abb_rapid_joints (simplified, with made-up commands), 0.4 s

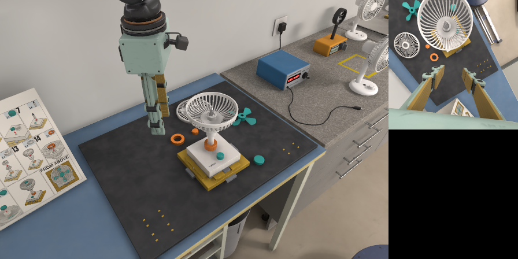R joints 52 46 64 1 71 -12, 621 -738 213, -1 4 -100, 64 77 2, 62. Torso joints 53. Camera 850 -235 689, -40 -60 -69, -82 57 -2
MoveAbsJ [51.6,46.4,64.4,0.9,71.2,-12.2], v10, fine, tool0;
g_MoveTo 62.1;
Set_torso [52.7];

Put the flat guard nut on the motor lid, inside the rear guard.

MoveAbsJ [52.5,50.1,61.2,1.1,70.4,-45.7], v150, fine, tool0;
